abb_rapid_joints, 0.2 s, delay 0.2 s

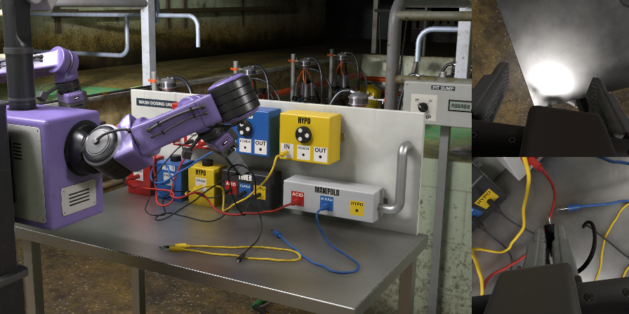R joints 146 60 39 128 -80 -94 126, 500 -318 188, 49 -37 -79, -59 -81 1, 11. L joints 126 61 79 122 -35 -109 70, 424 197 252, 16 -8 -98, -43 -91 0, 94. Torso joints 670. Base. Camera -1008 -1205 610, 84 50 -22, 51 -86 0
T_ROB_R: MoveAbsJ [145.6,59.8,38.9,127.7,-80.4,-94.2,126.5], vmax, fine, tool0;
T_ROB_R: g_MoveTo 10.8;
T_ROB_L: MoveAbsJ [125.8,61.4,78.6,121.7,-35.2,-109.5,70.2], vmax, fine, tool0;
T_ROB_L: g_MoveTo 93.5;
Set_torso [669.7];
Set_base [0.0,0.0,0.0];

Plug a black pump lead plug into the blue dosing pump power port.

T_ROB_R: MoveAbsJ [132.6,52.3,53.9,109.6,-76.7,-73.7,82.7], vmax, fine, tool0;
T_ROB_R: g_MoveTo 0.0;
T_ROB_L: MoveAbsJ [125.7,61.4,78.6,121.8,-35.4,-109.4,70.3], vmax, fine, tool0;
Set_torso [670.6];
